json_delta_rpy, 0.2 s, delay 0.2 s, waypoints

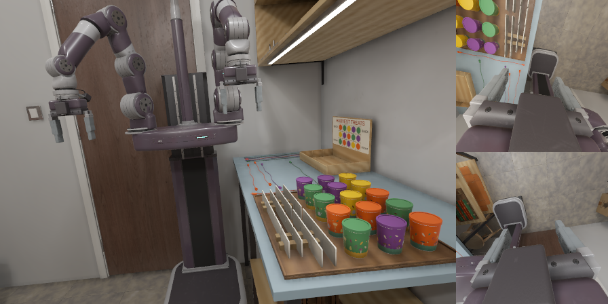R 275 -340 281, 0 0 -100, 0 -100 0, 94. L 355 213 331, 0 0 -100, 0 -100 0, 94. Base. Camera 1083 122 347, -98 5 -20, 7 99 -8

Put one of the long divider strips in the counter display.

{"right": {"position": {"x": -0.5, "y": -0.6, "z": -0.1}}, "left": {"position": {"x": -0.5, "y": -0.6, "z": 0.3}, "rotation": {"roll": 0.0, "pitch": -0.1, "yaw": 0.0}}, "base": {"forward": 1.1, "left": 4.1, "turn_left": -1.1}}
